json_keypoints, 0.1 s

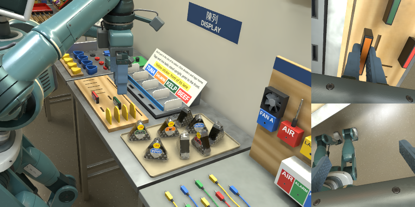R 324 -330 412, 0 0 -100, 0 -100 0, 110. L 413 271 100, -1 0 -100, -96 -26 1, 11. Base. Camera 229 -979 725, 24 83 -50, 97 -25 7
{"right": {"points": [324.0, -330.5, 532.4, 324.0, -265.5, 412.5, 324.1, -395.5, 412.4]}, "left": {"points": [413.8, 270.8, 220.2, 398.1, 266.5, 100.3, 427.7, 274.6, 100.1]}, "base": [0.0, 0.0, 0.000]}

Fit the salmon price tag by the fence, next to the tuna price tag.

{"right": {"points": [324.1, -330.6, 532.4, 324.1, -265.6, 412.4, 324.2, -395.6, 412.4]}, "left": {"points": [455.0, 320.4, 208.2, 445.4, 318.2, 88.2, 464.7, 323.5, 88.2]}}
